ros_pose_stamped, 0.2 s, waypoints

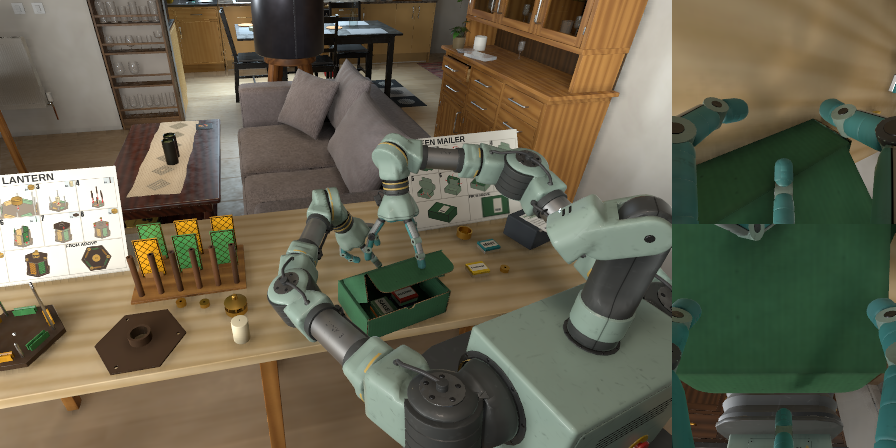R 480 -7 982, -31 -1 -95, -47 -87 16, 142, tips 0 -81 147, 70 40 147, -70 40 146. L 621 -5 876, 0 -56 -83, 50 -72 48, 68, tips 0 42 147, 36 -21 147, -36 -21 147. Base. Camera -181 480 1605, 75 -35 -56, -42 -91 1
right_pose: {position: {x: 0.4804, y: -0.0073, z: 0.9820}, orientation: {x: 0.955, y: -0.252, z: -0.153, w: 0.043}}
right_gripper: {position: 0.1421}
right_thumb: {thumb_x: 0.0000, thumb_y: -0.0806, thumb_z: 0.1466}
right_index: {index_x: 0.0701, index_y: 0.0403, index_z: 0.1468}
right_middle: {middle_x: -0.0702, middle_y: 0.0402, middle_z: 0.1465}
left_pose: {position: {x: 0.6211, y: -0.0048, z: 0.8758}, orientation: {x: 0.923, y: 0.250, z: -0.077, w: 0.283}}
left_gripper: {position: 0.0676}
left_thumb: {thumb_x: 0.0000, thumb_y: 0.0419, thumb_z: 0.1466}
left_index: {index_x: 0.0364, index_y: -0.0210, index_z: 0.1466}
left_middle: {middle_x: -0.0360, middle_y: -0.0209, middle_z: 0.1467}
base: {forward: 0.0000, left: 0.0000, turn_left: 0.000}

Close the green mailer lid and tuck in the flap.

right_pose: {position: {x: 0.4765, y: -0.0074, z: 0.9568}, orientation: {x: 0.953, y: -0.252, z: -0.160, w: 0.045}}
right_gripper: {position: 0.1418}
right_thumb: {thumb_x: 0.0000, thumb_y: -0.0821, thumb_z: 0.1467}
right_index: {index_x: 0.0708, index_y: 0.0413, index_z: 0.1469}
right_middle: {middle_x: -0.0710, middle_y: 0.0412, middle_z: 0.1466}
left_pose: {position: {x: 0.6214, y: -0.0047, z: 0.8755}, orientation: {x: 0.923, y: 0.250, z: -0.077, w: 0.283}}
left_gripper: {position: 0.0678}
left_thumb: {thumb_x: 0.0000, thumb_y: 0.0421, thumb_z: 0.1467}
left_index: {index_x: 0.0361, index_y: -0.0210, index_z: 0.1467}
left_middle: {middle_x: -0.0358, middle_y: -0.0207, middle_z: 0.1468}
